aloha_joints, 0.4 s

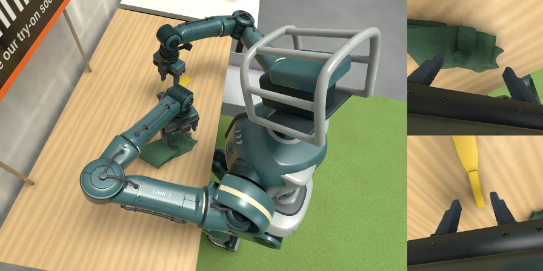R joints 91 36 -81 99 93 -99 160, 463 -139 235, 0 1 -100, -99 12 0, 51. L joints 106 24 -95 121 104 -84 66, 314 36 224, -1 0 -100, -51 -86 0, 103. Torso joints 254. Base. Camera 105 405 1002, 15 -46 -88, -88 -47 9
[1.847, 0.410, -1.653, 2.119, 1.814, -1.469, 1.145, 0.94, 1.596, 0.631, -1.409, 1.729, 1.622, -1.730, 2.799, 0.46, 0.254, 0.000, 0.000, 0.000]

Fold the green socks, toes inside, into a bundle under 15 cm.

[1.824, 0.398, -1.683, 2.121, 1.768, -1.454, 1.157, 0.94, 1.596, 0.632, -1.409, 1.729, 1.622, -1.729, 2.798, 0.46, 0.254, 0.000, 0.000, 0.000]
